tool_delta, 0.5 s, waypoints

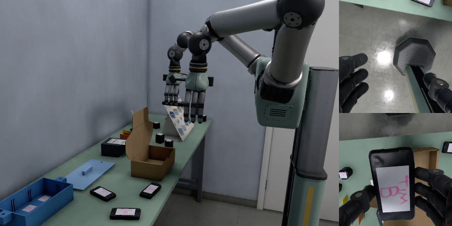R 29 257 1341, 0 100 0, -29 0 -96, 51, tips 0 -36 145, 23 33 146, 0 33 146, -23 33 146. L 95 216 908, -1 100 4, 20 -4 98, 77, tips 0 49 145, 23 -46 147, 0 -46 147, -23 -46 147. Base. Camera 616, 1 23 97, 100 -3 0

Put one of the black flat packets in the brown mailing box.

R500500500500500500485t500514498i500492499m500492499r500492499 L514477509473505459501t500500500i500500500m500500500r500500500 B500500500
